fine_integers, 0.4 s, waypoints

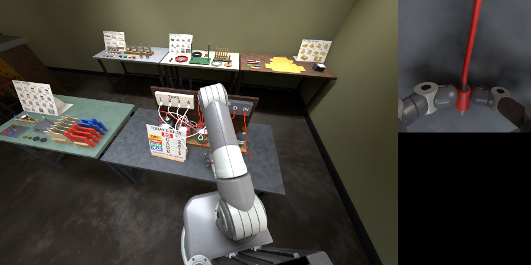R 457 -35 766, -6 10 -99, -93 -36 2, 11, tips 0 -20 157, 30 118 162, 0 14 159, -30 109 169. Base. Camera 15 142 1729, 62 -12 -77, -19 -98 0
45705,-3549,76581,-25377,17518,1647,1071,0,-1956,15702,3034,11826,16185,0,1445,15860,-3034,10897,16873,0,0,0

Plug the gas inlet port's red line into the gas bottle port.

45873,-3503,79930,-25247,17437,1501,0,0,-632,14977,3034,10500,17072,0,-569,14735,-3034,9685,17531,8,-2,-2
